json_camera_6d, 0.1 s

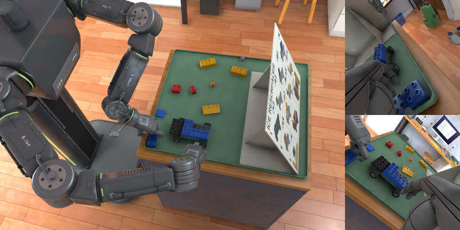R 57 149 887, 10 51 85, 27 -84 47, 76, tips 12 -5 104, 20 84 105, 5 83 105, -9 34 55, -18 32 50. L -76 82 1054, 14 52 84, -98 -6 20, 27, tips 13 -12 90, 13 -66 91, 5 -37 62, -8 -34 56, -18 -33 50. Base. Camera 958, -10 -52 -85
{"right": {"position": [0.057, 0.149, 0.887], "rotation": [-0.957, -0.183, 0.223, 0.270, -0.839, 0.471], "gripper": 0.076, "thumb": [0.012, -0.005, 0.104], "index": [0.020, 0.084, 0.105], "middle": [0.005, 0.083, 0.105], "ring": [-0.009, 0.034, 0.055], "little": [-0.018, 0.032, 0.050]}, "left": {"position": [-0.076, 0.082, 1.054], "rotation": [-0.150, 0.854, -0.499, -0.979, -0.056, 0.198], "gripper": 0.027, "thumb": [0.013, -0.012, 0.090], "index": [0.013, -0.066, 0.091], "middle": [0.005, -0.037, 0.062], "ring": [-0.008, -0.034, 0.056], "little": [-0.018, -0.033, 0.050]}, "base": [0.000, 0.000, 0.000]}

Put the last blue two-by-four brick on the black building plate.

{"right": {"position": [0.057, 0.149, 0.887], "rotation": [-0.958, -0.183, 0.223, 0.270, -0.840, 0.471], "gripper": 0.075, "thumb": [0.012, -0.005, 0.104], "index": [0.020, 0.083, 0.105], "middle": [0.005, 0.084, 0.105], "ring": [-0.009, 0.034, 0.055], "little": [-0.018, 0.032, 0.050]}, "left": {"position": [-0.075, 0.086, 1.061], "rotation": [-0.151, 0.853, -0.499, -0.978, -0.057, 0.199], "gripper": 0.026, "thumb": [0.013, -0.012, 0.090], "index": [0.013, -0.067, 0.091], "middle": [0.005, -0.037, 0.063], "ring": [-0.009, -0.034, 0.055], "little": [-0.018, -0.033, 0.050]}, "base": [0.000, 0.000, 0.000]}
